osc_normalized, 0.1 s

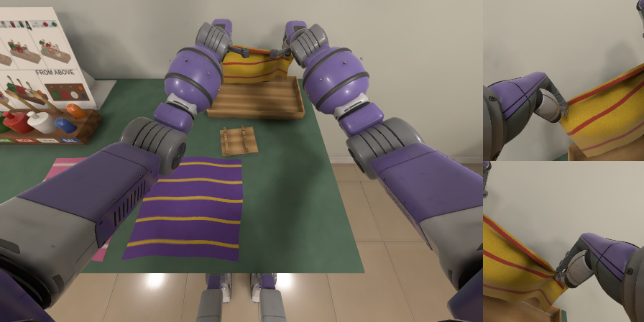R 796 -158 151, 58 -2 -82, 82 -3 58, 0, tips 15 31 124, 21 45 124, 3 43 124, -13 47 122. L 804 48 152, 57 -2 -82, -82 3 -58, 0, tips 13 -44 122, 17 -51 125, 3 -44 123, -12 -47 121. Base. Head 0 60. Camera 160 0 453, 50 0 -87, 0 -100 0

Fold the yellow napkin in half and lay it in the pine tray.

[-0.009, 0.000, -0.020, 0.000, 0.000, 0.000, 1.00, 0.000, 0.000, 0.000, 0.000, 0.000, 0.000, 0.000, 0.000, 0.000, 0.000, 0.000, 0.000, -0.013, 0.003, -0.014, 0.000, 0.000, 0.000, 1.00, 0.000, 0.000, 0.000, 0.000, 0.000, 0.000, 0.000, 0.000, 0.000, 0.000, 0.000, 0.000, 0.000, 0.000, 0.000, 0.000, 0.000]
